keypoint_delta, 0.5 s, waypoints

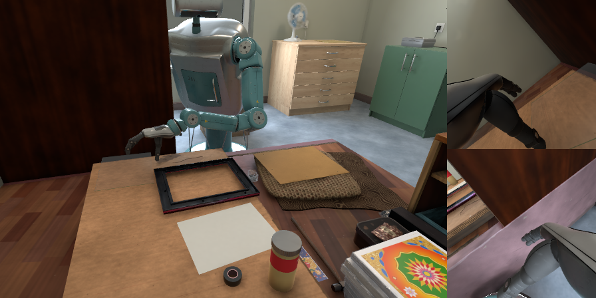R -250 585 1287, 82 54 -19, -45 40 -80, 96, tips 15 -12 123, 21 106 124, 4 106 125. L -292 463 900, -43 88 -21, 78 48 40, 96, tips 16 10 124, 21 -105 124, 4 -105 125. Camera 616, 1 44 90, 100 -2 0

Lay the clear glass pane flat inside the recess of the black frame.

R500499500500501500500500500 L519507544446477499507505545t499477501i500523501m500524500
